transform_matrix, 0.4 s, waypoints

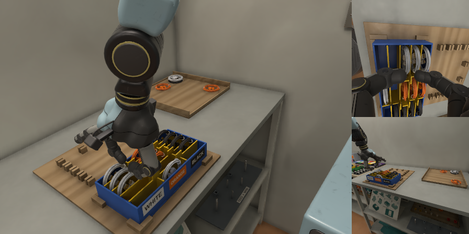R 526 245 980, 27 3 -96, 96 11 27, 13, tips 0 -19 158, 30 125 157, 0 17 160, -30 124 157. Base. Camera 136 476 1339, 62 -62 -49, -73 -68 -5
matrix: -0.112 0.956 0.272 0.526 0.994 0.107 0.031 0.245 0.001 0.274 -0.962 0.980; gripper: 0.013; thumb: 0.000 -0.019 0.158; index: 0.030 0.125 0.157; middle: 0.000 0.017 0.160; ring: -0.030 0.124 0.157
base: 0.000 0.000 0.000

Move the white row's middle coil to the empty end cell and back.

matrix: -0.112 0.920 0.376 0.529 0.994 0.102 0.048 0.244 0.005 0.379 -0.926 0.947; index: 0.030 0.124 0.157; ring: -0.030 0.125 0.157
